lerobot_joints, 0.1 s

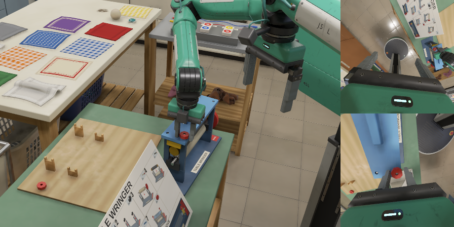R joints 51 69 -84 129 -121 76 -155, 375 -307 221, 0 0 -100, -63 78 0, 39. L joints 109 29 -82 118 113 -97 92, 421 57 592, 0 0 -100, 0 -100 0, 110. Torso joints 833. Base. Camera 952 572 999, -42 -72 -55, -87 48 4
{"right_j1.pos": 51.0, "right_j2.pos": 68.8, "right_j3.pos": -84.2, "right_j4.pos": 129.1, "right_j5.pos": -120.9, "right_j6.pos": 75.8, "right_j7.pos": -155.4, "right_grip.pos": 35, "left_j1.pos": 108.7, "left_j2.pos": 28.7, "left_j3.pos": -82.2, "left_j4.pos": 118.2, "left_j5.pos": 112.6, "left_j6.pos": -96.6, "left_j7.pos": 92.0, "left_grip.pos": 100, "t1.pos": 833.5, "forward.pos": 0.0, "left.pos": 0.0, "turn_left.pos": 0.0}

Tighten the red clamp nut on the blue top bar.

{"right_j1.pos": 51.2, "right_j2.pos": 68.9, "right_j3.pos": -84.4, "right_j4.pos": 129.1, "right_j5.pos": -120.8, "right_j6.pos": 75.7, "right_j7.pos": -158.6, "right_grip.pos": 0, "left_j1.pos": 108.7, "left_j2.pos": 28.7, "left_j3.pos": -82.2, "left_j4.pos": 118.2, "left_j5.pos": 112.6, "left_j6.pos": -96.6, "left_j7.pos": 92.0, "left_grip.pos": 100, "t1.pos": 833.5, "forward.pos": 0.0, "left.pos": 0.1, "turn_left.pos": 0.0}
